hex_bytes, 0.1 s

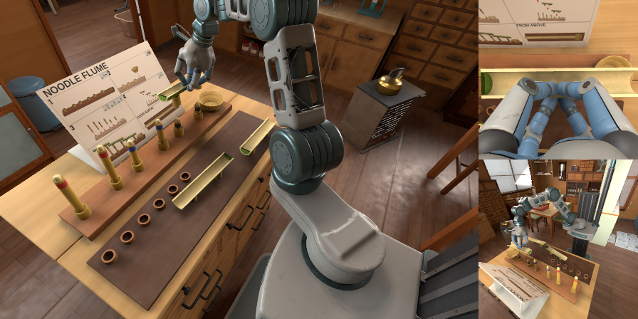R -136 476 762, -30 95 10, 93 27 25, 5, tips 0 -11 157, 11 0 157, 0 13 156, -13 0 157. Base. Camera 694, 5 74 67, 100 -6 0

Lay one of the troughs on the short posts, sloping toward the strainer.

7E882A899800800800FFF800800800800800800800800800800800800800800800
